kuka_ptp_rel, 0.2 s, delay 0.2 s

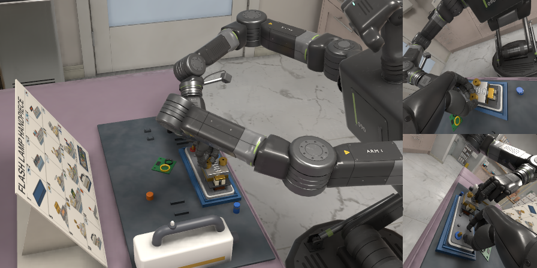R joints 101 67 -87 103 128 -52 -58, 523 -206 53, 5 26 -96, 21 94 26, 2, tips 16 35 124, 16 61 125, 6 44 74, -10 40 66, -21 39 60. L joints 111 -5 -83 43 124 -99 -91, 549 -89 101, 0 0 -100, 81 59 0, 11, tips 19 -34 124, 25 -62 126, 6 -57 125, -10 -43 56, -22 -42 51. Torso joints 93. Camera 922 868 950, -28 -75 -60, -94 33 3

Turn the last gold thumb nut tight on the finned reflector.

R: PTP_REL {A1 -0.19, A2 0.19, A3 0.07, A4 -0.05, A5 0.22, A6 -0.03, A7 -0.36}
R: GRIP(19.5)
L: PTP_REL {A1 -0.41, A2 -0.31, A3 0.84, A4 -0.13, A5 -0.94, A6 -0.35, A7 0.31}
L: GRIP(0.0)
